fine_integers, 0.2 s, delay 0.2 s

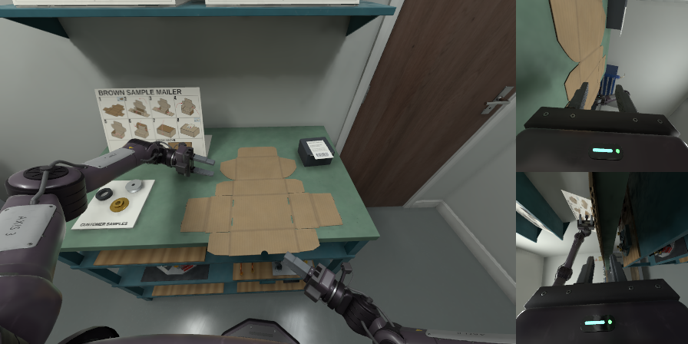R 339 -61 2, 54 84 0, 0 0 -100, 28. L 609 232 84, -4 -97 -22, 3 -23 97, 50. Base. Head 6 46. Camera 135 8 576, 69 7 -72, 10 -100 0
33950,-6074,244,-15245,4470,-4398,2842,60943,23191,8353,17977,-29,-602,4997,0,0,0,989,8009

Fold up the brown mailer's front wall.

36016,-3218,221,-15242,4306,-4342,2841,60966,23184,8333,17975,-28,-606,4997,4,24,1,987,8009
